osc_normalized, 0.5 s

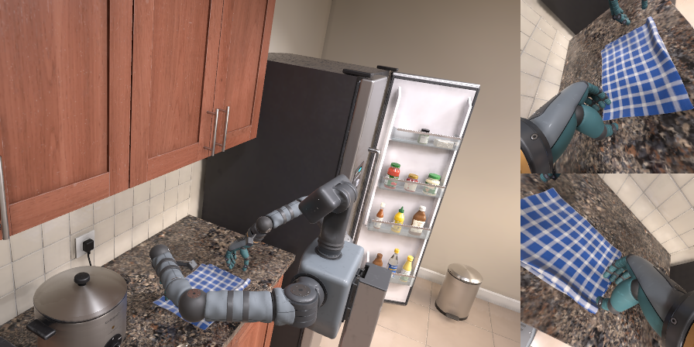R 423 -182 994, -14 -1 -99, 99 9 -14, 41, tips 15 18 125, 22 75 125, 4 75 125, -13 76 122, -27 78 109. L 535 99 999, -3 8 -100, -34 94 9, 41, tips 15 -18 125, 21 -75 125, 4 -75 126, -13 -75 121, -27 -78 109. Camera -118 1004 1886, 37 -86 -35, -89 -43 14

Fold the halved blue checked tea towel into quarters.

[0.564, -0.150, -0.063, 0.062, -0.353, 0.235, 0.13, 0.000, 0.000, 0.000, 0.000, 0.000, 0.000, 0.000, 0.000, 0.000, 0.000, 0.000, 0.000, 0.000, 0.000, 0.000, 0.001, -0.003, 0.000, 0.000, 0.000, 0.000, 0.14, 0.000, 0.000, 0.000, 0.000, 0.000, 0.000, 0.000, 0.000, 0.000, 0.000, 0.000, 0.000, 0.000, 0.000, 0.000]
